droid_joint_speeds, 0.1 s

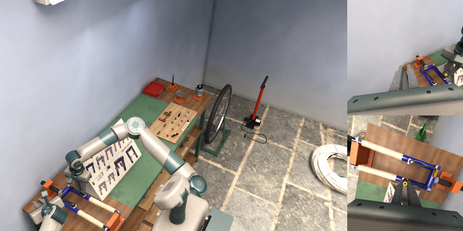R joints 114 14 -111 86 -66 78 -35, 635 -28 143, 0 0 -100, 99 17 0, 14. L joints 132 53 -114 125 -115 54 68, 662 206 320, 79 -25 -56, -29 -96 0, 14. Torso joints 646. Base. Camera -181 647 1568, 31 -69 -66, -89 -46 6

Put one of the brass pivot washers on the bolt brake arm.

[-0.05, 0.01, -0.03, 0.04, -0.05, -0.06, 0.03, 0.92, 0.00, 0.00, 0.00, 0.00, 0.00, 0.00, 0.00, 0.92, -0.001, 0.000, 0.000, 0.00]
